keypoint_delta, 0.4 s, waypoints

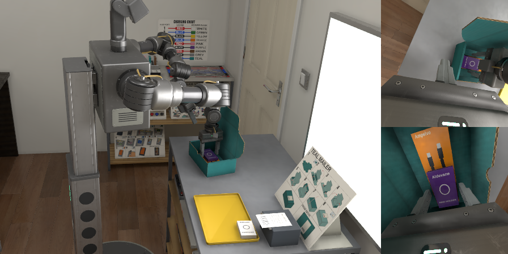R 144 979 1793, 0 100 0, -93 0 -37, 68. L 64 876 1933, 45 89 1, 37 -17 -91, 0. Base. Camera 1821, 2 43 90, 100 -5 0

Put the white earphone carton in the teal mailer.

R509441479504499502495499498 L500500500 B500500500
